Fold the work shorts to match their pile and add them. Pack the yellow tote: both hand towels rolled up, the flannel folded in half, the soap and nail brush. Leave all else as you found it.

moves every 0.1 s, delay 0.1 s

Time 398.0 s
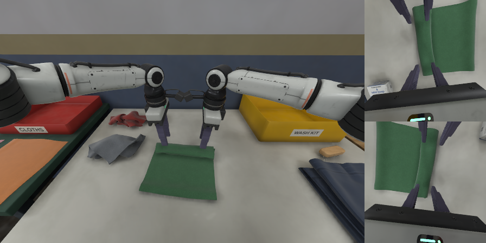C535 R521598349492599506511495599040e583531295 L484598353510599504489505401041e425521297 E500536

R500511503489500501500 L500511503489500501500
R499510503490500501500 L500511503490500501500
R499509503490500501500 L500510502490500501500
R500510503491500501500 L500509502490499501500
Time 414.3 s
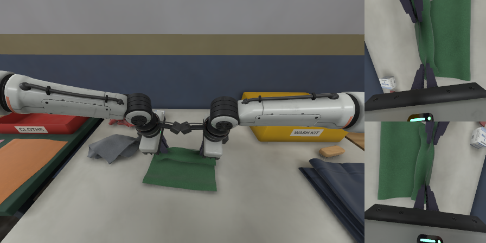C535 R521603341495592539510461592006e594529291 L484603345514592537489539408008e409517291 E500536

R501496499507500499500 L499496500508499500500
R501492499514500498500 L499492500515499499500
R500490499517501498500 L499490500517500498500
R500491500517501498500e499494500 L499490500516500498500
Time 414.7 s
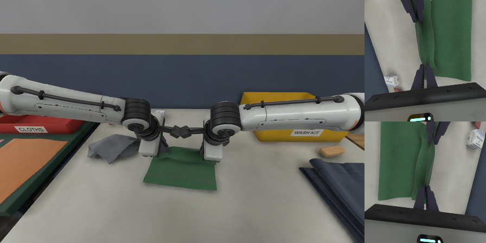C535 R521602341496588548509452587006e595528290 L484602345514587547490548413008e408515290 E500536

R501493500517500498500 L499492500516500499500
R501494499517500498500 L500494499517500499500
R501495498516500498500 L500495498517500499500
R500496497516500498500 L499496498517500498500e500513504
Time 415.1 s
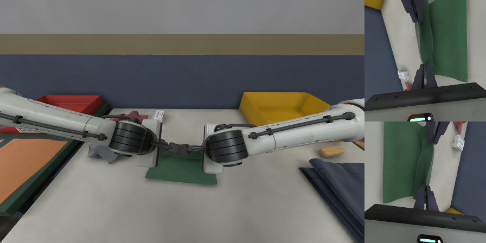C535 R521598341499573569508432572006e593527291 L484598345517573566491568427008e405517289 E500536

R500500497514501498500 L499500497515500498500
R500506496511501499500 L500505497512500499500
R500509496510500499500 L500508497510500499500
R500509495510500499500 L500508495510500499500
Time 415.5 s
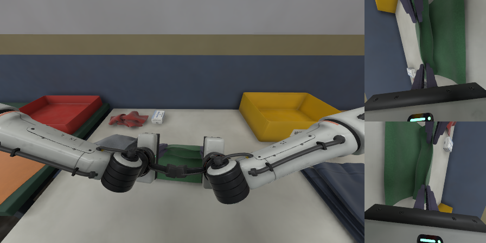C535 R521598339500557582507418557006e589531293 L483599343519557580494582443008e405523291 E500536

R500508490509500499500 L499509489509500500500
R499509485506500499500 L499509485507500500500
R500509486e489508504 L499509486503500500500
R500509489499501500500 L499508489499499500500
